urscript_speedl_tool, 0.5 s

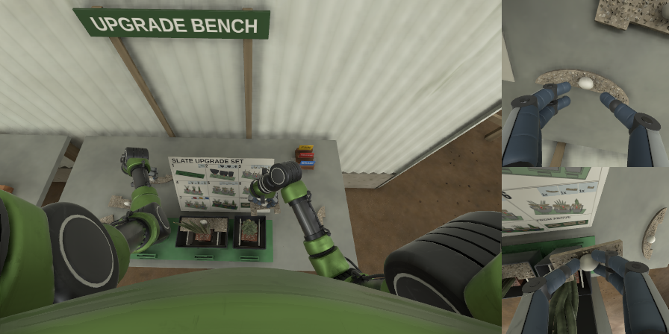R 50 814 236, 8 99 -10, 100 -8 -2, 16, tips 0 -15 145, 12 17 146, -12 18 146. L -490 953 407, 6 99 11, -100 7 -6, 42, tips 0 30 145, 12 -29 147, -12 -29 146. Base. Camera 1021, 0 90 43, 100 0 0

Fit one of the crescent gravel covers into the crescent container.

speedl(in_tool([-0.067, -0.063, 0.045, 0.01, -0.01, 0.15]), a=5) # right
rq_move(252) # right
set_thumb([0.000, 0.000, 0.000]) # right
set_index([0.000, 0.000, 0.000]) # right
set_middle([0.000, 0.000, 0.000]) # right
speedl(in_tool([0.000, 0.000, 0.000, 0.00, 0.00, 0.00]), a=5) # left
rq_move(169) # left
set_thumb([0.000, 0.000, 0.000]) # left
set_index([0.000, 0.000, 0.000]) # left
set_middle([0.000, 0.000, 0.000]) # left
set_base([0.000, 0.000, 0.000])
